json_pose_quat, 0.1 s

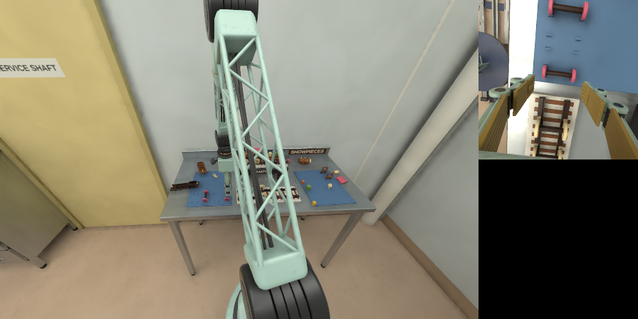R 499 -403 996, -1 -1 -100, 62 -78 0, 92. Base. Camera 32 138 1691, 48 -67 -57, -81 -58 0
{"arm": {"position": [0.499, -0.403, 0.996], "rotation": [0.004, 0.944, 0.330, -0.008], "gripper": 0.092}, "base": [0.000, 0.000, 0.000]}

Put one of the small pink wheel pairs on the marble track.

{"arm": {"position": [0.508, -0.396, 0.989], "rotation": [0.001, 0.944, 0.330, 0.000]}}
